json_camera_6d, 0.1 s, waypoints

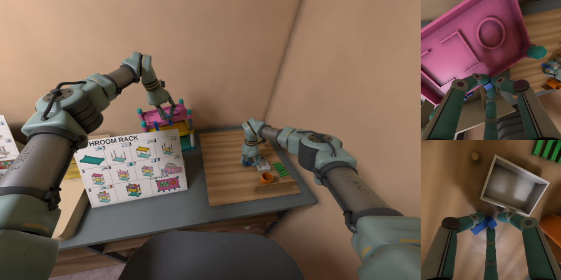R 211 124 805, 12 74 66, 0 66 -75, 28, tips 0 -22 147, 19 11 146, -19 11 146. L -199 -114 702, 19 63 75, 87 -46 17, 7, tips 0 9 146, 11 -6 147, -11 -6 146. Base. Head 2 43. Camera 671, 0 -73 -69
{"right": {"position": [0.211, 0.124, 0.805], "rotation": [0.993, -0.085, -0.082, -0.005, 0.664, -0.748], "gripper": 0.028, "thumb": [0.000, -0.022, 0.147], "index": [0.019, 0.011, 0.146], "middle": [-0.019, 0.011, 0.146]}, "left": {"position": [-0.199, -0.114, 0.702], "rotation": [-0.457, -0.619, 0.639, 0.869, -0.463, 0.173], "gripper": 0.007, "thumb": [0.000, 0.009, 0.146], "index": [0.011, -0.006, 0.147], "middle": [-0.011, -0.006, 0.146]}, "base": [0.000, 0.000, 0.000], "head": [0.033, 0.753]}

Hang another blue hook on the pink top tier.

{"right": {"position": [0.211, 0.124, 0.805], "rotation": [0.993, -0.085, -0.082, -0.005, 0.664, -0.748], "gripper": 0.028, "thumb": [0.000, -0.022, 0.147], "index": [0.019, 0.011, 0.146], "middle": [-0.019, 0.011, 0.146]}, "left": {"position": [-0.200, -0.112, 0.701], "rotation": [-0.457, -0.619, 0.639, 0.869, -0.463, 0.173], "gripper": 0.000, "thumb": [0.000, 0.008, 0.145], "index": [0.000, -0.005, 0.142], "middle": [-0.002, -0.005, 0.142]}, "base": [0.000, 0.000, -0.001], "head": [0.029, 0.753]}
